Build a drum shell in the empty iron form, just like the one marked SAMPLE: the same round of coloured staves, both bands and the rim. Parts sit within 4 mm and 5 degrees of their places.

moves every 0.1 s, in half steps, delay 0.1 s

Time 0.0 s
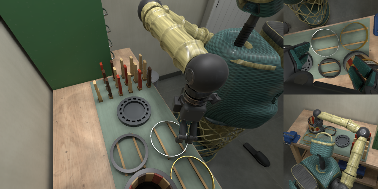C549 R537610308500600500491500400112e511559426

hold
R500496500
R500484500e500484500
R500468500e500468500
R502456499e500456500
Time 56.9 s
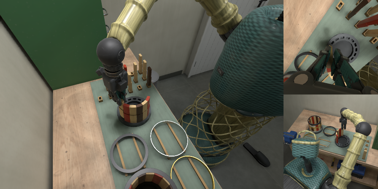C549 R477621345500600500570500571013e538516438

R500510500
R500510500
R500510500
R503510501
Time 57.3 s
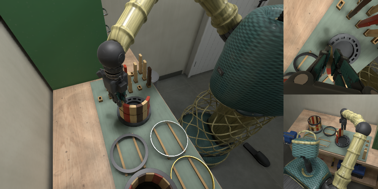C549 R477623345500600500570500571013e537517438

R501510502
R500506500
hold
hold
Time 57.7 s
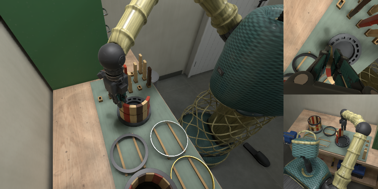C549 R477625345500600500570500571013e537518437

R500500500500500500514
hold
hold
hold
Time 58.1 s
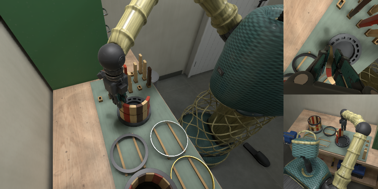C549 R477625345500600500570500571025e537518437

R502498499500500500510
R500476500
R501446502
R494438513500480500500
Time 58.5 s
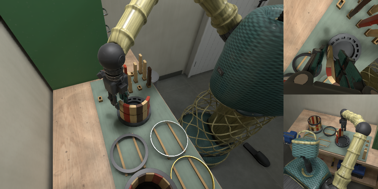C549 R477623345500600500570500571037e537517438

R486452527500452500500
R477474537500430500500
R476488535500416500500e475526552
R480494533502410499500e473532549
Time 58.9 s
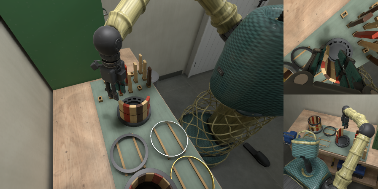C549 R476613349500600500552500586037e536517446

R482496532502408499500e471536550
R482500532500408500500e473536549
R481502535500408500500
R483500533500408500500
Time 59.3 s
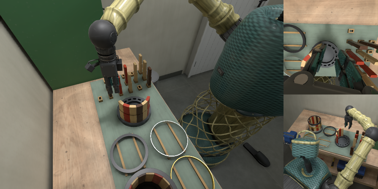C549 R470612357500600500479500598037e530524457

R482500532500408500500
R482502532500410500500
R480504533502410499500
R482504532500408500500
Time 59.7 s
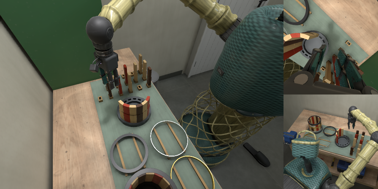C549 R466612364500600500421500562037e526533467

R483504531500408500500
R481506535501408502500
R480510533501410502500
R480520533502430499500
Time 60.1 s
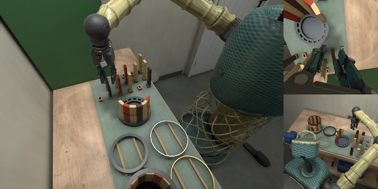C549 R462613371500600500400500498037e523541475

R482530532502456499500
R487526522500478500500
hold
hold
